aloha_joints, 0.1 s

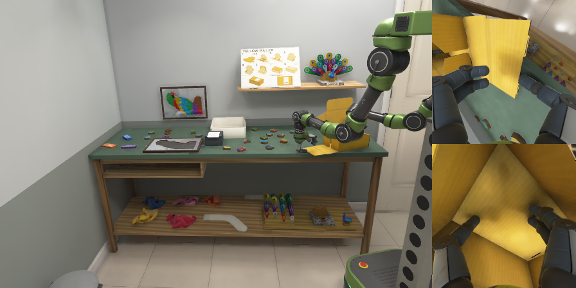R joints -26 23 72 -35 -77 -114, 608 -29 19, 0 2 -100, -79 61 1, 84, tips 0 -51 145, 12 50 147, -12 49 147. L joints 16 18 79 0 -94 -99, 581 268 23, 12 -63 -77, -5 77 -64, 45, tips 0 32 130, 12 -30 130, -12 -31 131. Torso joints 636. Base. Camera -1051 1170 703, 93 -17 -33, -20 -98 -4
[0.272, 0.313, 1.386, 0.007, -1.635, -1.726, 0.36, 0.000, 0.032, 0.130, 0.012, -0.030, 0.130, -0.012, -0.031, 0.131, -0.452, 0.402, 1.262, -0.609, -1.348, -1.990, 0.66, 0.000, -0.051, 0.145, 0.012, 0.050, 0.147, -0.012, 0.049, 0.147, 0.636, 0.000, 0.000, 0.000]

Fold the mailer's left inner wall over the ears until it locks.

[0.267, 0.325, 1.357, 0.006, -1.618, -1.720, 0.35, 0.000, 0.032, 0.130, 0.012, -0.030, 0.130, -0.012, -0.031, 0.131, -0.446, 0.402, 1.226, -0.596, -1.319, -1.977, 0.66, 0.000, -0.052, 0.146, 0.012, 0.049, 0.148, -0.012, 0.048, 0.147, 0.635, 0.000, 0.000, 0.000]
